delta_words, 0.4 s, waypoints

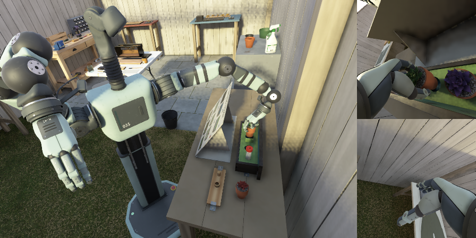R -243 298 271, 0 100 0, 54 0 -84, 81, tips 13 -10 103, 18 89 104, 3 90 105, -11 90 102. L 308 720 817, -2 100 2, 93 1 37, 47, tips 13 -9 104, 20 -70 105, 5 -68 105, -8 -36 47. Base. Camera 1693, -7 60 80, 99 12 0

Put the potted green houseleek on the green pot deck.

R right 0 tipaway 0t500500500 L down 19 near 1 tipnear 1 tipright 1 close 15t499487499i499506500m500506499r500501501 B500500500
